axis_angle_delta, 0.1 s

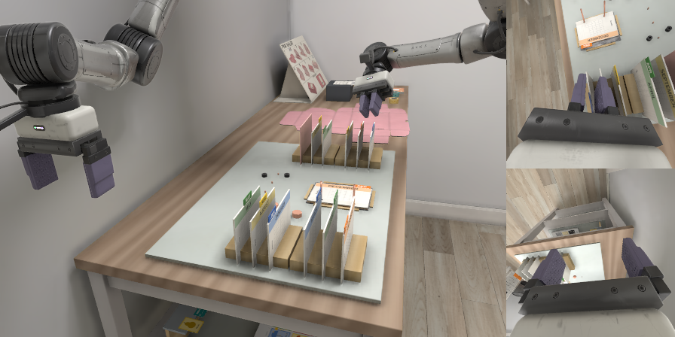R 580 -222 1005, 0 0 -100, 0 -100 0, 94. L -103 129 937, 76 -4 -64, -30 -91 -29, 18. Base. Camera 949 199 1224, -85 -34 -40, -34 94 -6

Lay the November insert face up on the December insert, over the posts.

right position: 0.0 0.0 0.0
left position: -2.4 -1.0 -0.2; rotation: -0.49 0.50 0.71 9.9
base: 0.0 0.0 0.0
